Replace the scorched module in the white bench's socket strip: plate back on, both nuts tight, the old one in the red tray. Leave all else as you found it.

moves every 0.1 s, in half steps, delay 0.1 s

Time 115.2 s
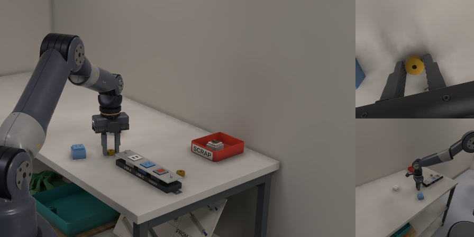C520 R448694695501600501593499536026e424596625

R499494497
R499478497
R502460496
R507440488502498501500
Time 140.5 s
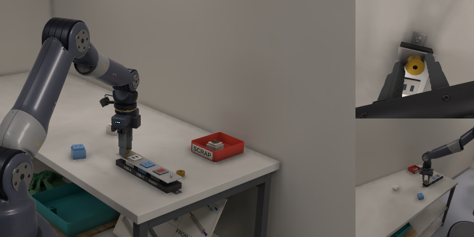C520 R462685677501600501523498597034e429583612

R499498497500390500500
R499498497500390500500
R499498497500406500466
R499498497500482500500
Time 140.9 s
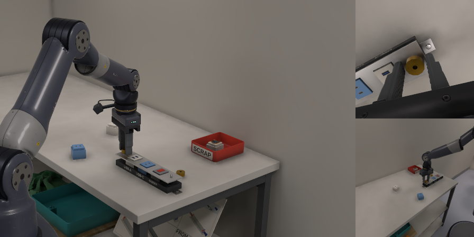C520 R462684677501600501444500583034e429584612

R499498497500566500500
R501498498500604500500
R501498498500610500500
R501498498500612500500
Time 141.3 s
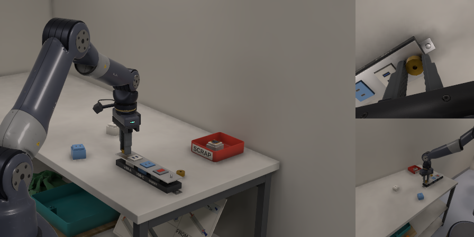C520 R462685677500600501467499594024e429584612

R501498498500612500500
R499498497500612500500
R500498496501612498500
R500498496500608500500
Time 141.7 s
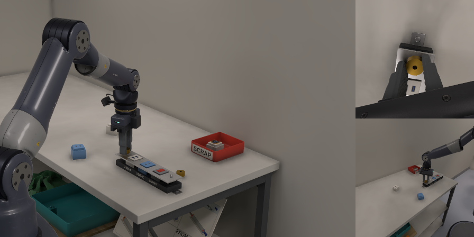C520 R462685677500600501548499588024e429584612

R500498496500610500500
R500498496500610500500
R500498496500612500500
R500498496500610500500
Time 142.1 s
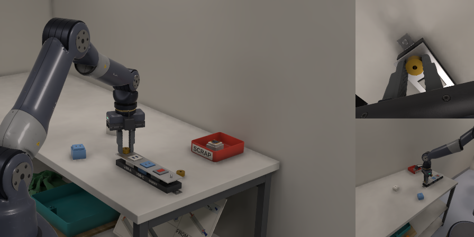C520 R462685677501600501597499524024e429584612

R500498496500610500500
R500498496500610500500
R498498495500610500500
R498498495500610500500
